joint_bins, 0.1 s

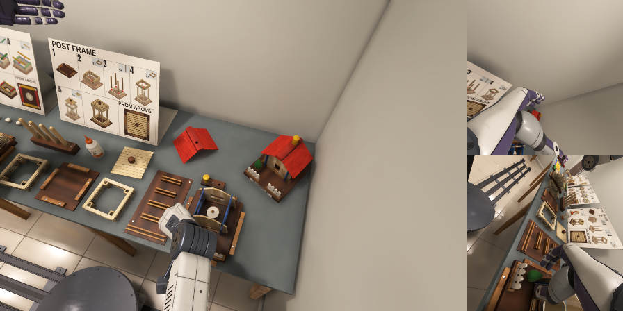R joints 22 73 -46 108 96 -44 -80, 447 -310 79, 31 -5 -95, 3 100 -4, 36, tips 15 22 124, 24 72 126, 6 72 125, -10 40 66, -22 40 58. L joints 51 25 -20 123 52 -71 119, 547 36 542, 18 -98 1, -93 -17 33, 96, tips 15 12 123, 21 -106 124, 4 -106 125, -13 -107 122, -28 -104 102. Torso joints 771. Base. Camera 328 -521 766, 49 26 -83, 51 -86 3

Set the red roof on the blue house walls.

131 126 128 129 120 132 147 100 128 128 128 128 128 128 128 128 128 128 128 128 128 128 128 128 128 128 128 128 128 128 255 128 128 128 128 128 128 128 128 128 128 128 128 128 128 128 128 128 128 128
